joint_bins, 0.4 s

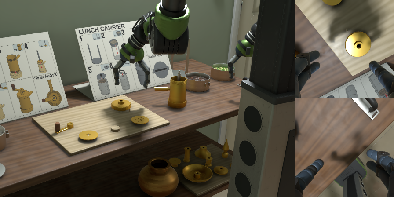R joints 27 2 88 40 -86 96, 474 -341 105, -1 0 -100, -56 -83 0, 79, tips 0 -49 146, 12 48 147, -12 48 146. L joints -19 15 73 -39 -82 -96, 563 123 111, 0 0 -100, 49 87 -1, 91, tips 0 55 146, 12 -54 146, -12 -54 147. Torso joints 816. Base. Camera -805 758 700, 81 -42 -40, -45 -89 4

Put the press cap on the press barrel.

128 128 128 128 128 128 161 128 128 128 128 128 128 128 128 128 138 129 115 126 140 133 185 128 128 128 128 128 128 128 128 128 128 128 128 128
